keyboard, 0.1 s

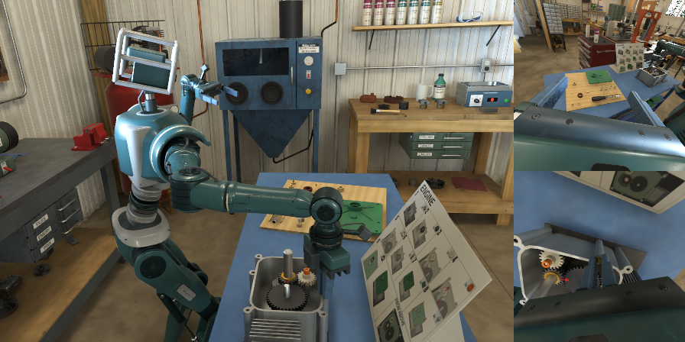R 129 559 683, 1 100 0, 39 -1 -92, 9. L -137 292 1554, 78 24 -58, -61 12 -78, 110. Base. Camera 682, -1 37 93, 100 4 0

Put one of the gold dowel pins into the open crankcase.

R> z13
